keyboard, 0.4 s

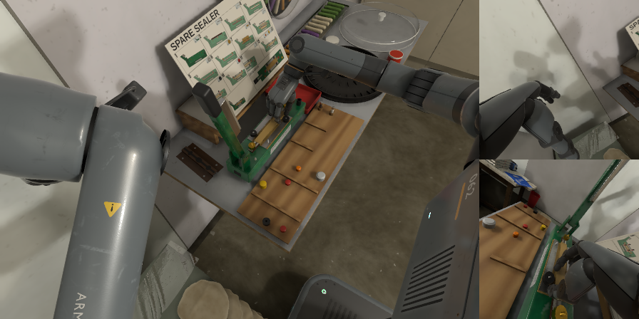R 90 726 658, -2 100 -5, -72 -5 -69, 17, tips 18 23 124, 25 67 125, 6 44 75, -13 40 67. L -246 349 209, 0 100 0, 85 0 -53, 96, tips 17 13 122, 29 -106 123, 6 -107 125, -18 -107 121. Base. Camera 1660, -6 83 56, 100 7 0

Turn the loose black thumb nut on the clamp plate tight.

R> d31 x1 thumb 0 1 0
